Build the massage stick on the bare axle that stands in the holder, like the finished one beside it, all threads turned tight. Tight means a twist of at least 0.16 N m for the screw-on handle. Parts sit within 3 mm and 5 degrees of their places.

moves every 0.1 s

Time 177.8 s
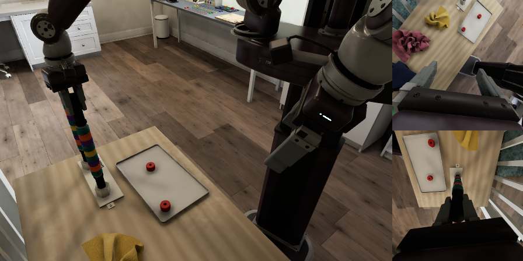C536 R417591408499600500423499436027e473495422 L539561331471592528546488588094e587456349

R502499500501554499500
R503499501501553499500
R503499501501554499500
R503499501501554499500
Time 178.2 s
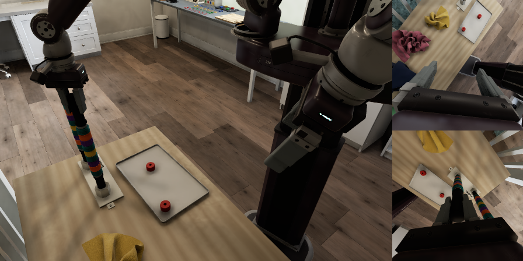C536 R416591408499600500401499511027e473495422 L539561331471592528546488588094e587456349

R503499500501554499500
R503499500501554499500
R503499500500554499500
R502499500500541499500
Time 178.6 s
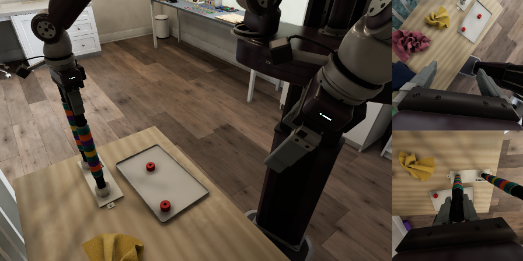C536 R417591408499600500439499580027e473495422 L539561331471592528546488588094e587456349

R502499500500520499500
R502499500500506499500
hold
hold
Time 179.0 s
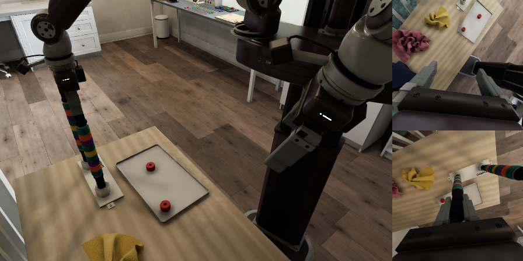C536 R416591408499600500455499589027e473495422 L539561331471592528546488588094e587456349

R503499501500499499510
hold
hold
R501498500
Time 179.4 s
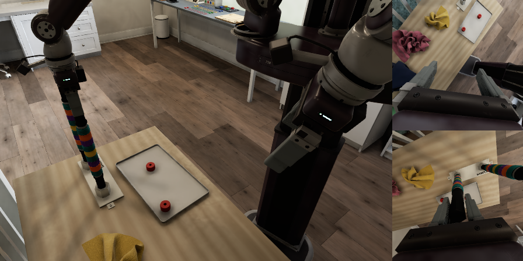C536 R417591408499600500454500589037e473496422 L539561331471592528546488588094e587456349

R501498500500488500500
R502498500499467500500
R502498500499452500500
R502499500499447500500
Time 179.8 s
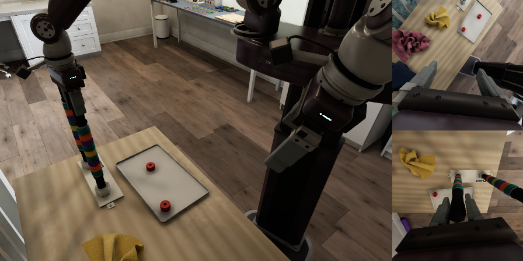C536 R417591408500600500428500570037e473496422 L539561331471592528546488588094e587456349

R501499500499447500500
R501499500499446500500
R502498501499446500500
R502498501499447500500
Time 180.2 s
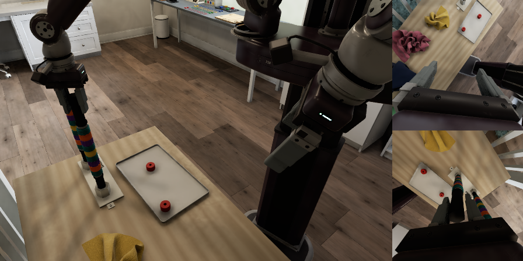C536 R417591408500600500401500487037e473496422 L539561331471592528546488588094e587456349

R502499500499446500500
R502499500499446500500
R502499500499446501500
R502498500499447501500
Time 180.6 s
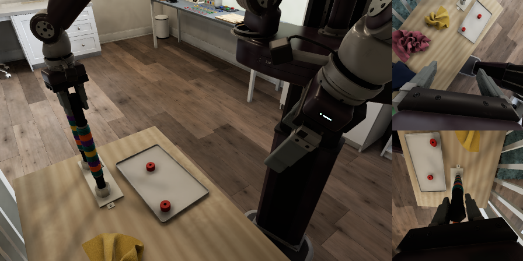C536 R417591408500600500440500420037e473496422 L539561331471592528546488588094e587456349

R502498500500446500500
R501499501500446500500
R501499500499447500500
R502498500499447500500
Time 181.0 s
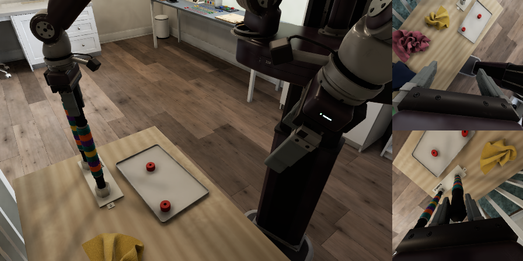C536 R417591408500600500517500401037e473496422 L539561331471592528546488588094e587456349

R502498500499447500500
R502499500499446500500
R502499501499446501500
R502499501499446501500
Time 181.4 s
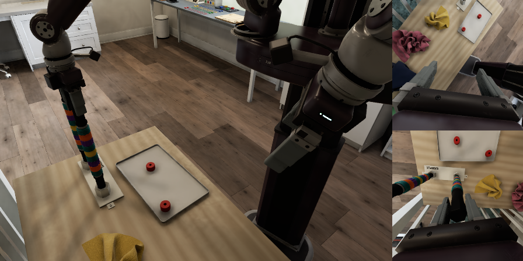C536 R417591408500600500583500444037e473496422 L539561331471592528546488588094e587456349

R502498500500446500500
R502499500500447500500
R501499500499447500500
R501499500499446500500
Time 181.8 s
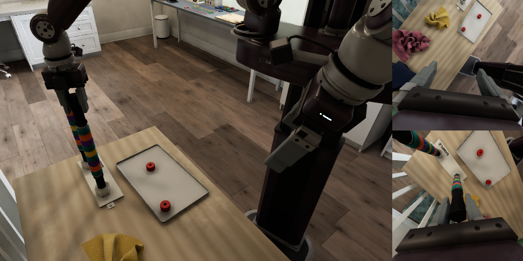C536 R417591408500600500598500520037e473496422 L539561331471592528546488588094e587456349

R501498500499446501500
R502498500499446501500
R502498501499459500500
R502499501500479500500
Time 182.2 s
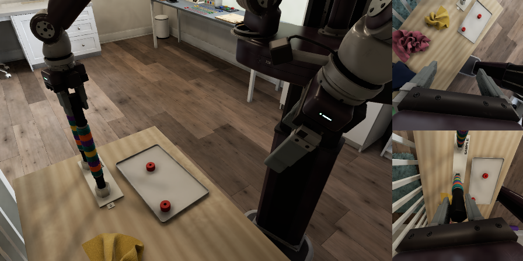C536 R417591408500600500558500581037e473496422 L539561331471592528546488588094e587456349

hold
hold
R502498500500501500463
hold
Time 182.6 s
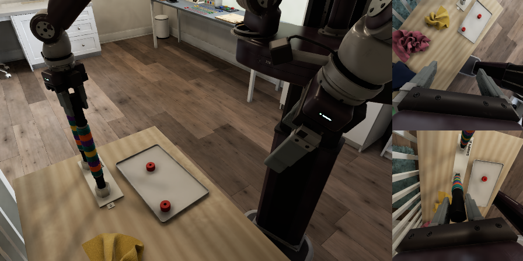C536 R417591408500600500554500584035e473496422 L539561331471592528546488588094e587456349

hold
hold
R502499500500512500500
R502499500500533500500
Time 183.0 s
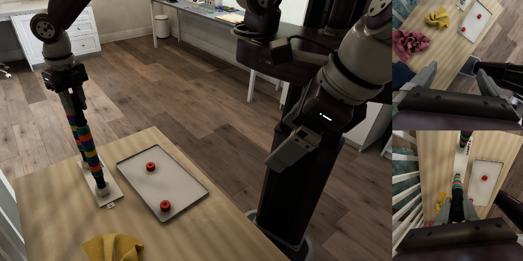C536 R417591408500600500560500580027e473496422 L539561331471592528546488588094e587456349

R502499500501548500500
R502499500501553500500
R502499501501553500500
R502499501501553499500
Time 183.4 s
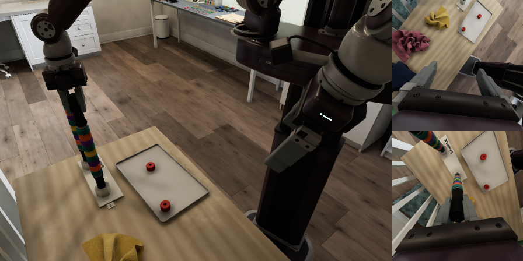C536 R417591408499600499598501518027e473496422 L539561331471592528546488588094e587456349

R502499501501554499500
R502499501501553499500
R502499501501554499500
R502499500501554499500
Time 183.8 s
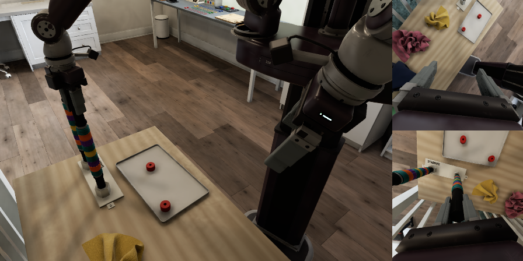C536 R417591408499600499581501441027e473496422 L539561331471592528546488588094e587456349

R503499500501553498500
R503499500501554498500
R503499501501553498500
R503499501501553498500
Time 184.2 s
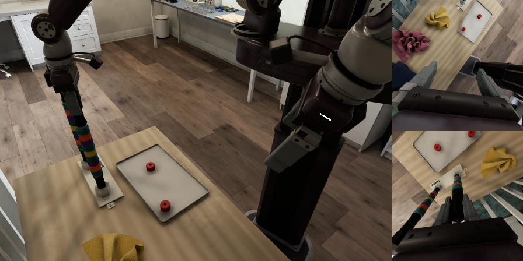C536 R416591408499600500514500401027e473496422 L539561331471592528546488588094e587456349

R503499500501554498500
R503499500500553499500
R503499500500553499500
R503499500500554499500
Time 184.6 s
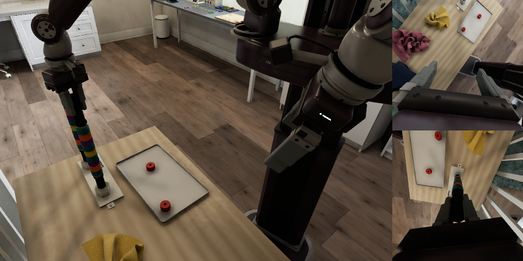C536 R417591408499600500439499421027e473496422 L539561331471592528546488588094e587456349

R502499500500554499500
R502499500500553499500
R502499500500554499500
R502499500500554499500
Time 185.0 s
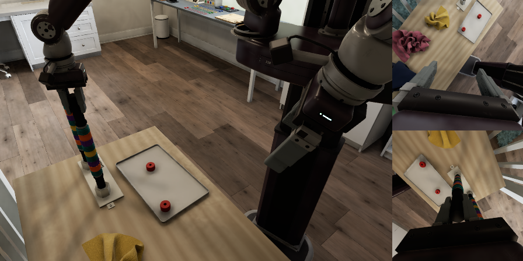C536 R417591408499600500401499489027e473496422 L539561331471592528546488588094e587456349

R503499500500544499500
R503499500500528499500
R502499500500517499500
R502499500499513499500
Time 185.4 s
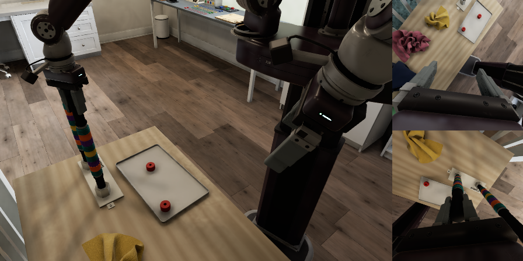C536 R417591408499600501407499536027e473496422 L539561331471592528546488588094e587456349

R502499500499512499500
R502499500500513499500
R502499500500511499500
R503499500499508499500
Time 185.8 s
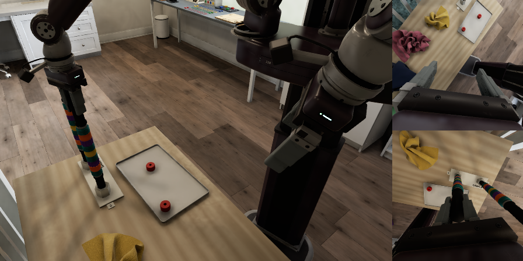C536 R416591408499600501414499551027e473496422 L539561331471592528546488588094e587456349

R503499500499506499500
R502499500499505499500
R502499500499505499500
R502499500500500500500
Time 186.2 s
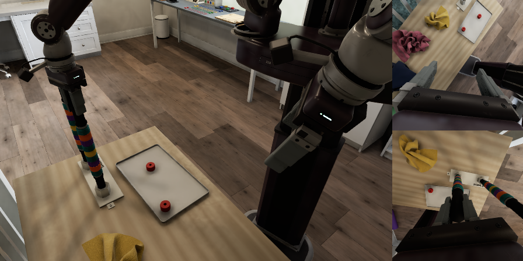C536 R417591408499600500417499555027e473496422 L539561331471592528546488588094e587456349

hold
hold
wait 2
R501499500500499500525
hold
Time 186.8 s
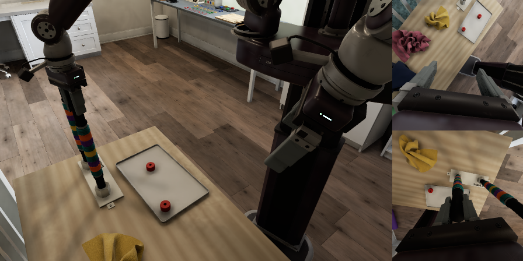C536 R417591408499600500416499555035e473496422 L539561331471592528546488588094e587456349

hold
hold
R502498501
R502492501
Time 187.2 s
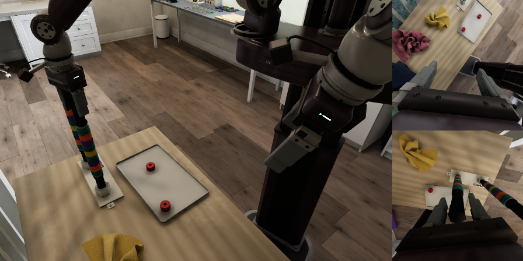C536 R417591408499600500416499554052e473496422 L539561331471592528546488588094e587456349

R502485500
R500473500499500505500
R500461500497500511500
R511463503497501513500
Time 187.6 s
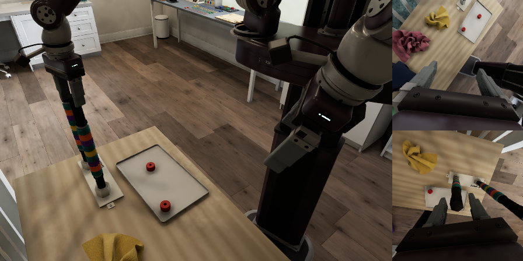C536 R416581408491600498416493554052e478486423 L538561331471592528546488588094e587456349

R527472507497501512500
R539482510497500512500
R544490511497500511500
R542495510498500508500
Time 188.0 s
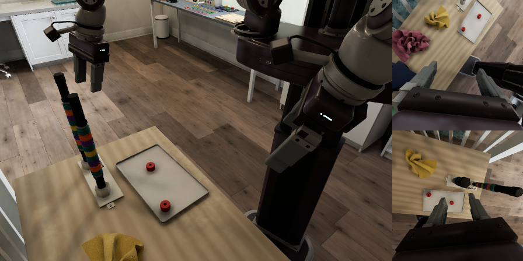C536 R430573411472596493419481555052e493468427 L539561331471592528546488588094e587456349

R535497509499500504500
R524498506500500501500
R513499504
hold
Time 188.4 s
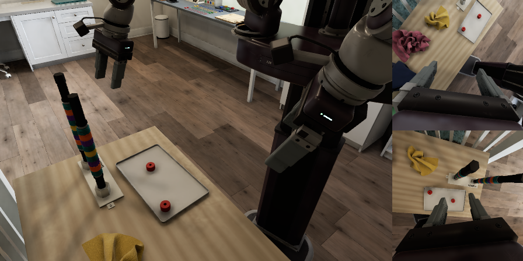C536 R441572414468595492420478556052e500463429 L539561331471592528546488588094e587456349

hold
hold
hold
hold
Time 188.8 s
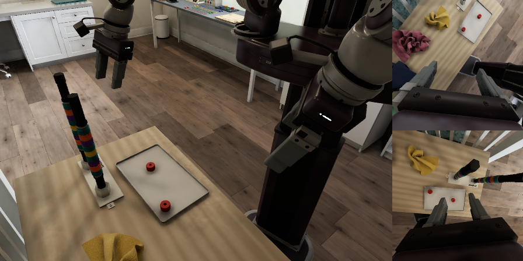C536 R441572414469595493420478556052e500463429 L539561331471592528546488588094e587456349

R502499500
hold
hold
hold
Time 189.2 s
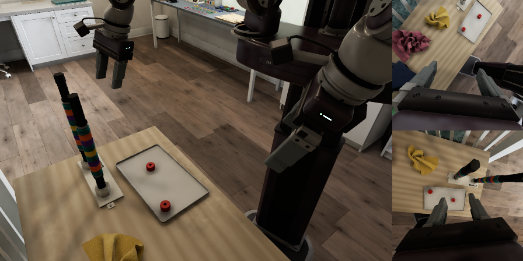C536 R441572414469595493420478556052e500463429 L539561331471592528546488588094e587456349

hold
hold
hold
hold
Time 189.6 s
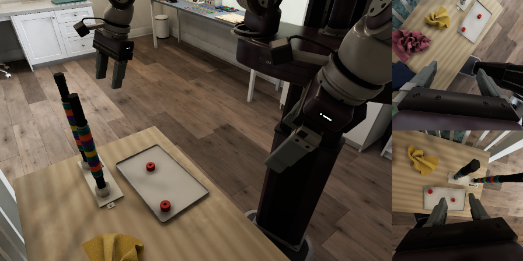C536 R441572414469595493420478555052e500463429 L539561331471592528546488588094e587456349

done
